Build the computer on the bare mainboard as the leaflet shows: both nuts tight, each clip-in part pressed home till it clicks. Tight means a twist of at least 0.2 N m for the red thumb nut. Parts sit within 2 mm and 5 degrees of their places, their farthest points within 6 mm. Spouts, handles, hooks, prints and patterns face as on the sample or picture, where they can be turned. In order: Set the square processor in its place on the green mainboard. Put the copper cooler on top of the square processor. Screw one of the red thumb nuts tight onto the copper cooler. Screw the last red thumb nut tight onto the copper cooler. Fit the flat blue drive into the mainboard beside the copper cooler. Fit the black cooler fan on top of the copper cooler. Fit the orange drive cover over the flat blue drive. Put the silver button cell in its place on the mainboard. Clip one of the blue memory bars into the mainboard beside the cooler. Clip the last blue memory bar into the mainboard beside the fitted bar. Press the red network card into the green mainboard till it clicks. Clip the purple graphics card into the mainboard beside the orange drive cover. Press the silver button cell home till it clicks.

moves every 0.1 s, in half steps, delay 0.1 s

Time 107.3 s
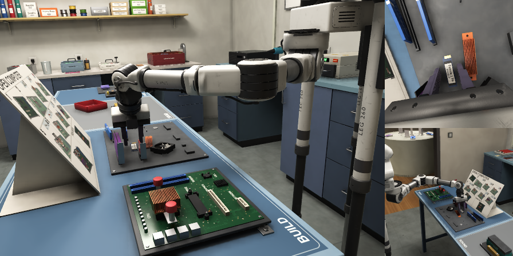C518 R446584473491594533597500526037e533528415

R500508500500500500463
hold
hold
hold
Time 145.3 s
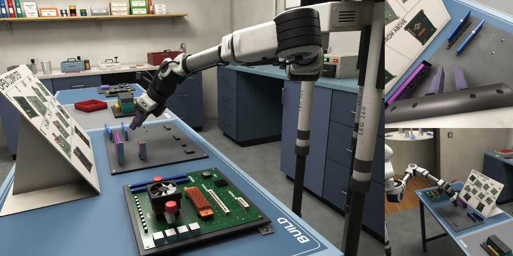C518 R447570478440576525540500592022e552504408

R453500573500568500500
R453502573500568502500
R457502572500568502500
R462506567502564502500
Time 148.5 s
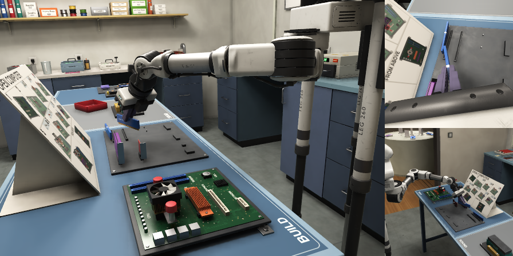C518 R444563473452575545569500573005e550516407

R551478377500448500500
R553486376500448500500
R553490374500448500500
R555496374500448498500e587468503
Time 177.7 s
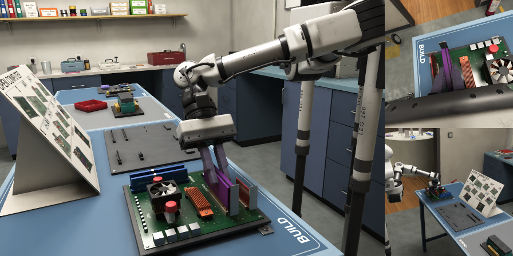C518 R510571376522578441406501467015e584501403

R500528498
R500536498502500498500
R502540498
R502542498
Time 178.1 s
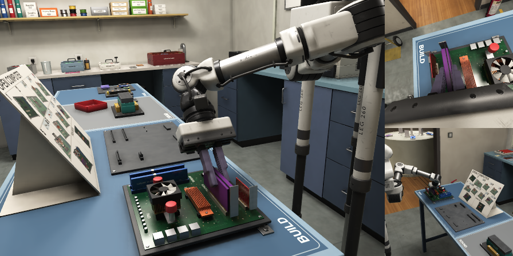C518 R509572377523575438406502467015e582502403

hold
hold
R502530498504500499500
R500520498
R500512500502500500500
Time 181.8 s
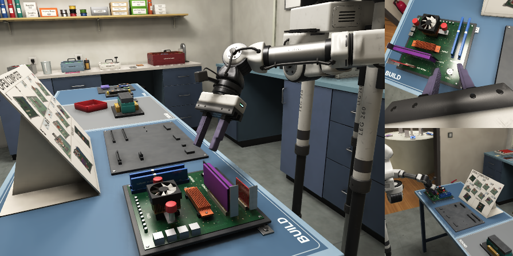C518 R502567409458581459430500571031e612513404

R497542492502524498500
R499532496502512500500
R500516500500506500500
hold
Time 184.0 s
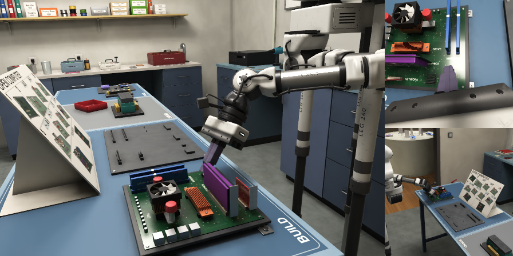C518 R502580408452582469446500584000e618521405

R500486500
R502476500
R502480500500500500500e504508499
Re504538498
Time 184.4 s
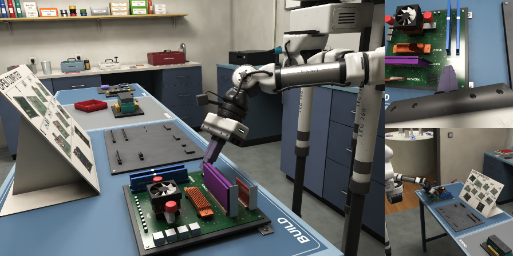C518 R502577408452582469446500584000e618519405

Re500550498
R504496498500500500540e506540501
R519466494498500502540e523510509
R537440489498500502540
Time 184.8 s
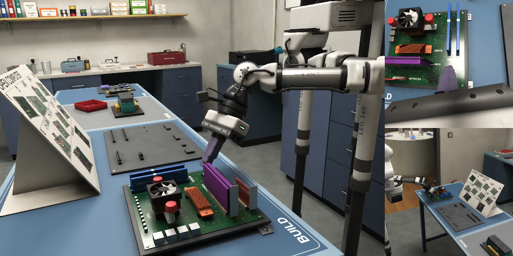C518 R502576407452582469446500584000e619528405

R552426483497500504540
R560424480497500504540
R554432483499500504529
R544446484498500502500
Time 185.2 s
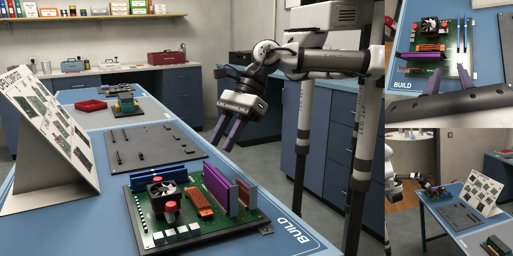C518 R512561404450580468446500584045e632523411

R531464488498500502500e531514520
R521476493e513534508
R510488497e504524501
Re498508498
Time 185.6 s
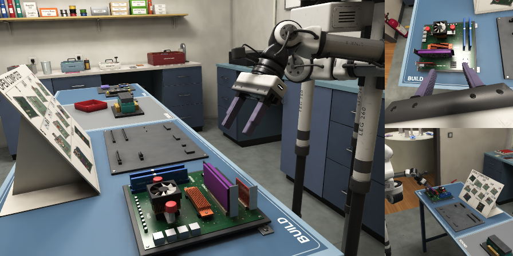C518 R520552402448579467446500584060e639525416

hold
hold
hold
hold
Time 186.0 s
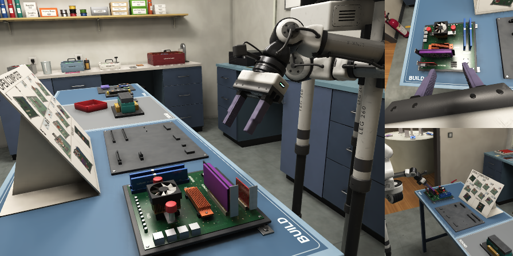C518 R520552401448579467446500584060e639526416

hold
hold
hold
hold
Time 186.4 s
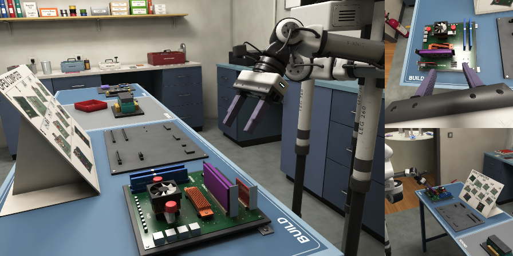C518 R520552401448579467446500584060e639526416

hold
hold
hold
hold
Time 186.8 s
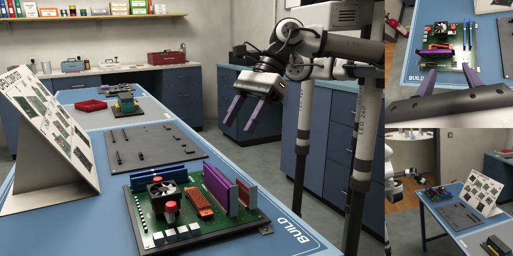C518 R520552401448579467446500584060e639526416

done
